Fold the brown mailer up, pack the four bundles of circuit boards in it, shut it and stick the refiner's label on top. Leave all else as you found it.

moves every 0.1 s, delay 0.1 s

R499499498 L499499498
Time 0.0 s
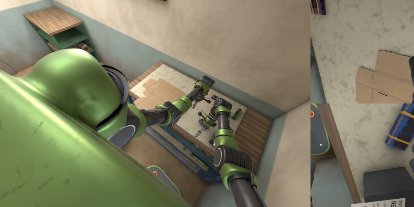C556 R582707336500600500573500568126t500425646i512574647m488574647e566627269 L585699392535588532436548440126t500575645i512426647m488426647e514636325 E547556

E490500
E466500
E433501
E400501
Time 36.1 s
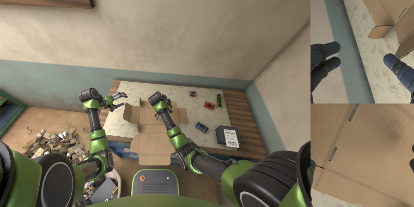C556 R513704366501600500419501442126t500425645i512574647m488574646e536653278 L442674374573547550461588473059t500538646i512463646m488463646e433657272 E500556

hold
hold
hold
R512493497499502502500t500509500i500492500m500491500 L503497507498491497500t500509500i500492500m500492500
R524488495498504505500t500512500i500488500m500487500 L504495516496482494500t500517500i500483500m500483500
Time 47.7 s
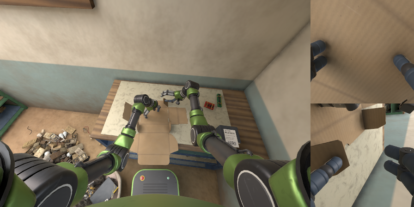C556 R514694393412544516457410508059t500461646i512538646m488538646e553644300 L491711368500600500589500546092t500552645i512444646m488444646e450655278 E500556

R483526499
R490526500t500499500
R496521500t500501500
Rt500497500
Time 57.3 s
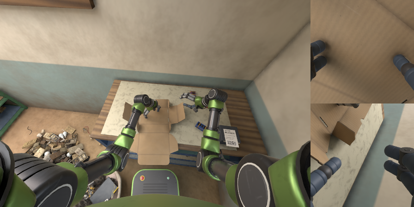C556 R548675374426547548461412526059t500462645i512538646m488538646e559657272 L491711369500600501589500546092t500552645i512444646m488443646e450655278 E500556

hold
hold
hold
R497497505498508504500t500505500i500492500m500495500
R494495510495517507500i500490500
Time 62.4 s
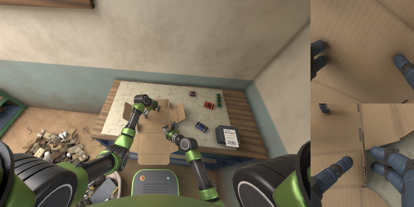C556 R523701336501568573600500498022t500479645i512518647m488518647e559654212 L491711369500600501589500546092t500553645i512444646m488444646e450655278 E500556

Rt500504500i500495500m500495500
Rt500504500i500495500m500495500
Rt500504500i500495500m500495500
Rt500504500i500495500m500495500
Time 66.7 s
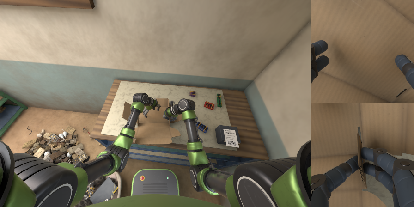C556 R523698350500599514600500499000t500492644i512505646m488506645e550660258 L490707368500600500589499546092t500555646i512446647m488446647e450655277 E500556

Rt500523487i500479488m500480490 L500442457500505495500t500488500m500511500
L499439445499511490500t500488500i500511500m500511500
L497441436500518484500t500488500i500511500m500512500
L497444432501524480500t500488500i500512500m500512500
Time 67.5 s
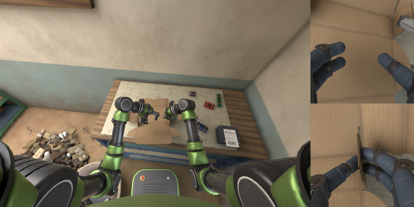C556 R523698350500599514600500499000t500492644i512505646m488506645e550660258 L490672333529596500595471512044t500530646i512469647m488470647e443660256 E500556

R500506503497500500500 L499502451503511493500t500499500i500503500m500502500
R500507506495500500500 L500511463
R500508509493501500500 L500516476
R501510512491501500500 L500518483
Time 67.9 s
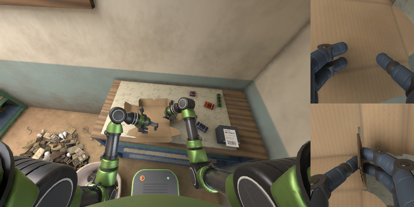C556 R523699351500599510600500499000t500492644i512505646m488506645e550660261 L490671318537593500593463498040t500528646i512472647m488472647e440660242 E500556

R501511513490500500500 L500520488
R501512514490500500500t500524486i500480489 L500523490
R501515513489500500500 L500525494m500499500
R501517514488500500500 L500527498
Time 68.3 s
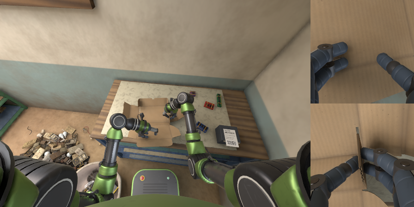C556 R523699355500600500600500498000t500492644i512505646m488506645e549658270 L490678313537593500593463498039t500529646i512472647m488473646e439660234 E500556

R501520514487500500500 L500528503
R501521513487500500500 L500528507
R501521510489500500500 L500526508m500497501
R500520506491500500500 L500523507
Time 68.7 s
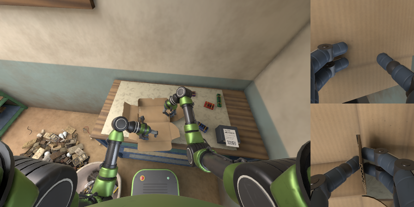C556 R523702360500599486600500498000t500493643i512506646m488506645e548654281 L490687314537593499593463498039t500529646i512472647m488474646e438659232 E500556

R500517502 L500517505m500496501
L500506504
L501479507
L501452514
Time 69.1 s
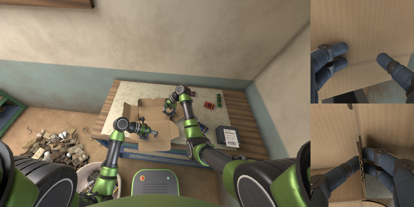C556 R523704361500598480600500498000t500493643i512506646m488506645e548651286 L490691315537593499593463498040t500529646i512472647m488472647e438659231 E500556

L502435530
L500433546
L493446561500500502500
L483463570500500504500m500501500
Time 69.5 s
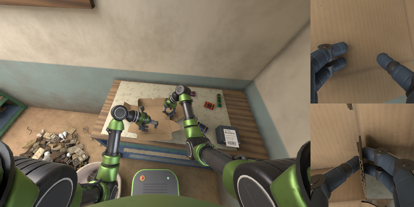C556 R523704362500598480600500498000t500493643i512506646m488506645e548651287 L490672326537593500593463498041t500529646i512472647m488471647e441661244 E500556

L471484574500500508500
R500509494 L462500574502500510500
L460515574506498513500
L462525572512497516500
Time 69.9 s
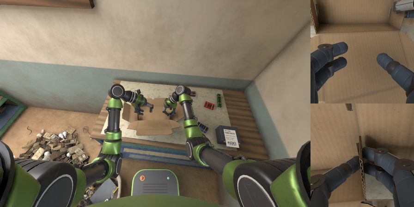C556 R523704361500598480600500498000t500493643i512506647m488506645e548651286 L481667349529596500596471498040t500529646i512472647m488471647e443657270 E500556

L467533569516496519500
L470537563519497520500
L477541551517499518500
L483541538513500514500
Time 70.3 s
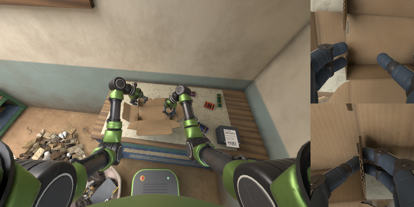C556 R523704361500598480600500498000t500493643i512506647m488506645e548651286 L469677372510598517599490499040t500529646i512472647m488471647e443654281 E500556

L491531522508500509500
L496517510
hold
hold
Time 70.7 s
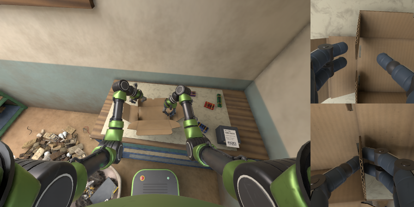C556 R523704361500598480600500498000t500493643i512506647m488506645e548651286 L466687380500597525600500498040t500529646i512472647m488471647e443653283 E500556

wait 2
L500500499
L500502500
L498512504501499500500
L496524508501497499500
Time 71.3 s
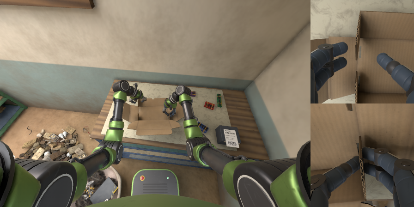C556 R523704361500598480600500498000t500493643i512506647m488506645e548652286 L466687380500597525600500498040t500529646i512472647m488471647e443653283 E500556

L495534511
L495539511501497500500
L496537510
L497532508
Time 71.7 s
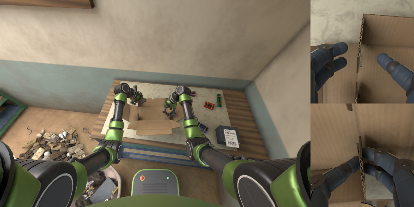C556 R523704361500598480600500498000t500493643i512506647m488506645e548651286 L464697384500597526600500501040t500529646i512472647m488471647e443653283 E500556

L499520505
L500510501
hold
hold
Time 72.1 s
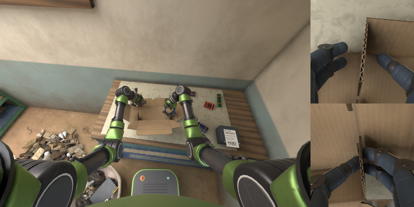C556 R523704361500598480600500498000t500493643i512506647m488506645e548651286 L464705386499596527600500502040t500529646i512472647m488471647e443652284 E500556

L500500499
hold
Lt500495500i500506500m500506500
hold
Lt500495500i500506500m500506500
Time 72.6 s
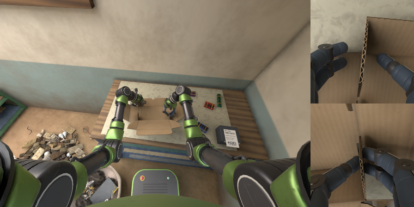C556 R523704361500598480600500498000t500493643i512506647m488506645e548651286 L464705386499596527600500502038t500528646i512473647m488473647e443652284 E500556

Lt500495500i500506500m500506500
Lt500495500i500506500m500506500
Lt500495500i500506500m500506500
Lt500495500i500506500m500506500
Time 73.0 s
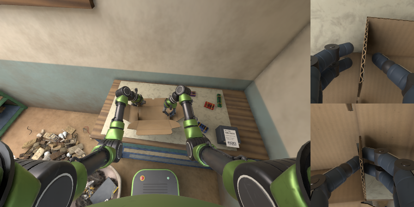C556 R523704361500598480600500498000t500493643i512506647m488506645e548651286 L464705386499596527600500502024t500521646i512481647m488480647e443652284 E500556

Lt500495500i500506500m500506500
Lt500495500i500506500m500506500
Lt500495500i500506500m500506500
Lt500495500i500506500m500506500
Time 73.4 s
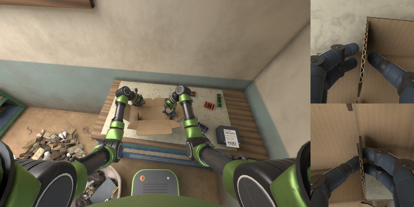C556 R523704361500598480600500498000t500493643i512506647m488506645e548651286 L464705386499596527600500502011t500515646i512488647m488487647e443652284 E500556

Lt500495500i500506500m500506500
Lt500495500i500505499m500505499
Lt500499500i500502499m500502499
Lt500490495i500509496m500509496
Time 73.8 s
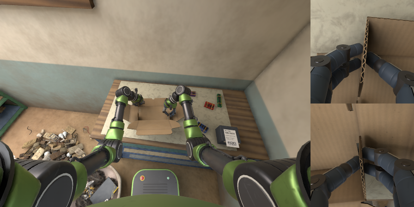C556 R523704361500598480600500498000t500493643i512506647m488506645e548652286 L464705386499596527600500502000t500510646i512493648m488493647e443652284 E500556

Lt500480489i500516492m500516492
Lt500474484i500522488m500521489
Lm500521489
L501501497504500500500
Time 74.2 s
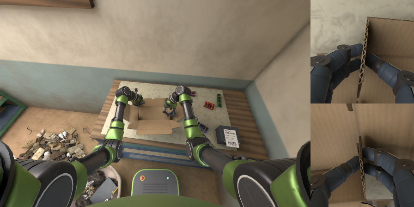C556 R523704361500598480600500498000t500493643i512506647m488506645e548651286 L464705386499596527600500502000t500508644i512494647m488494647e443652284 E500556

L502503493510500500500
L503506489515500500500m500521488
L503508486518500500500
L502510485519500500500
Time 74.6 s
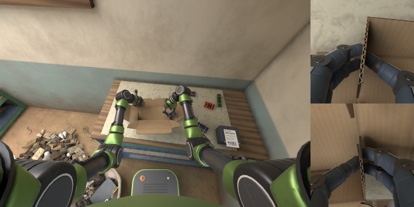C556 R523704361500598479600500498000t500493643i512506647m488506645e548652285 L464706385499593537600500502000t500508644i512494647m488494646e443655279 E500556

L502511485519500501500
L502513484519500501500
L502515484519500501500
L501516484518500500500
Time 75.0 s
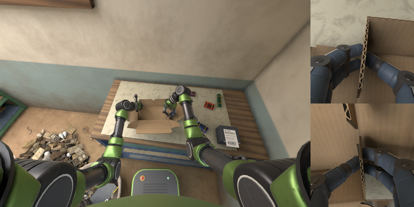C556 R523704361500598480600500498000t500493643i512506647m488506645e548652286 L464707382498582558600500503000t500508644i512494646m488494646e442659265 E500556

L501517485516500500500
L501517487514501500500
L502516488514501500500
L501514490512501501500
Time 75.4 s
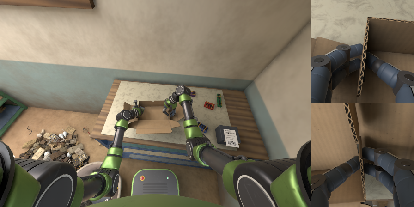C556 R523704361500598480600500498000t500493643i512506647m488506645e548652286 L464709380498568574600500503000t500507644i512494646m488493647e442660254 E500556

hold
hold
hold
hold
hold
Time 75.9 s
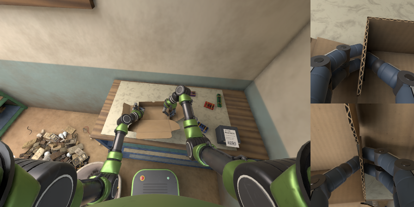C556 R523704361500598480600500498000t500493643i512506647m488506645e548651286 L464709379498561579600500502000t500507644i512494646m488493647e441660250 E500556

Rt500512494i500489495m500489496
Rt500499500i500499500m500499500
Rt500499500i500501500m500501500
Rt500498500i500503500m500502500
Rt500497500i500504500m500503500
Rt500491500i500511499m500509500
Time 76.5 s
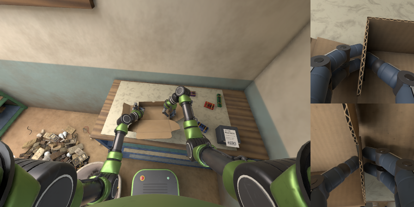C556 R523706360500598479600500498002t500490644i512509647m488508646e548652285 L464709379498561579600500502000t500507644i512494646m488493647e441661249 E500556

Rt500482501i500518499m500518500
Rt500485502i500516500m500517501
hold
hold
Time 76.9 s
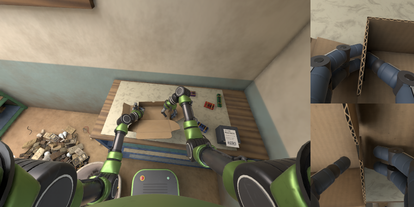C556 R523706360500598480600500498034t500474645i512525646m488524646e548652285 L464709379498561579600500502000t500507644i512494646m488493647e441661249 E500556

Rt500498500
hold
R500490500502500500500
R500473501507500500500
R503454502515500502500
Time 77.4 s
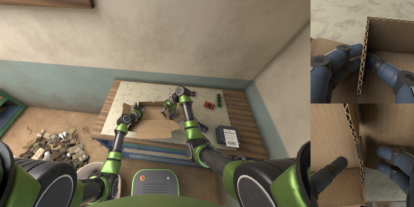C556 R523705360500598481600500498039t500471645i512527647m488527646e548652285 L464709379498561579600500502000t500507644i512494646m488493647e441660249 E500556

R508439504523500505500
R523439510522502513500
R543451521512505524500
R564468527502506533500
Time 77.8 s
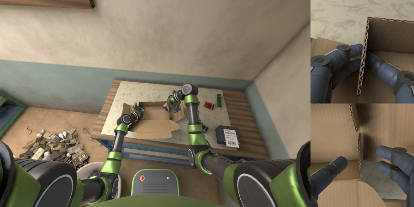C556 R527687363492600503600508498039t500471645i512527647m488527646e550655278 L464709379498561579600500502000t500507644i512494646m488493647e441661249 E500556

R578484526497505538500
R583503515498505539500
R580523502501505539500
R564539494504505536500
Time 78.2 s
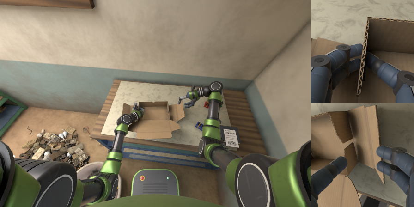C556 R550682370452588503587548492039t500471645i512527647m488527646e562651285 L464709379498561579600500502000t500507644i512494646m488493647e441660249 E500556

R541547493504504531500
R517549495504502526500
R497548497503501519500
R483542497502501514500
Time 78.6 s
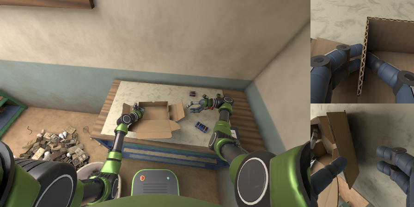C556 R562697369424565509564576492039t500471645i512527647m488527647e575646290 L464709379498561579600501502000t500507644i512494646m488493647e441661249 E500556

R472527497
R466511497
R466495497
R467484497500500500500
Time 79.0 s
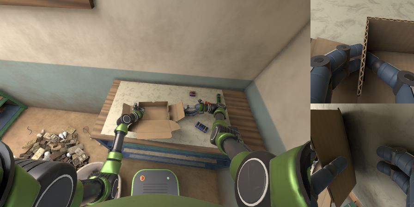C556 R554705368419557510557582493039t500471645i512527647m488527647e577642296 L464709378498561579600501503000t500507644i512494646m488493647e441660249 E500556

R467478498
R464476498
R461479498
R458482499500499501500
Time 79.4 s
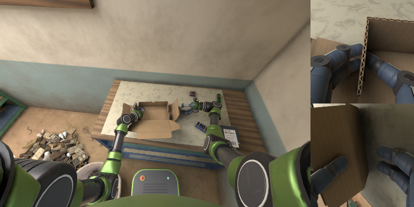C556 R543698368419558510557582493039t500471645i512527647m488527647e569649287 L464709379498561579600501503000t500507644i512494646m488493647e441661249 E500556

R457488500500494501500
R458492501500490500500t500499501
R464498502500489498500
R469502502500490494500
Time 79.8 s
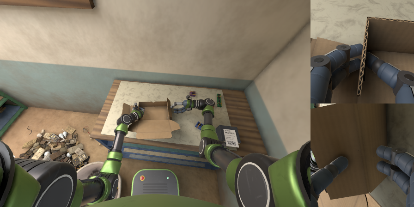C556 R530694368418558505558582497039t500472645i512527647m488527647e563651285 L464709379498561579600500503000t500507644i512494646m488493647e441661249 E500556

R474504503503494485500
R478505505507498477500
R482508508513501472500t500499500
R486510512518503472500
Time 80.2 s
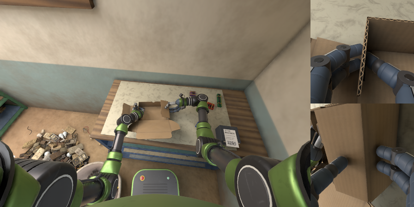C556 R522696369429571502571571504039t500471646i512527647m488527647e559651286 L464709379498561579600501503000t500507644i512494646m488493647e441660249 E500556

R491512515522504475500
R494513517522505480500
R497510513516503487500t500501500
R499506508509502494500t500502500
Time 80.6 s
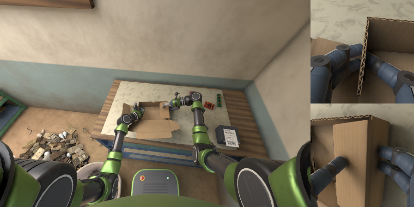C556 R519700375451584522587547514042t500469646i512529647m488529647e555654280 L464709379498561579600500503000t500507644i512494646m488493647e441661250 E500556

hold
Ri500499500
Rt500503500
Rt500502499
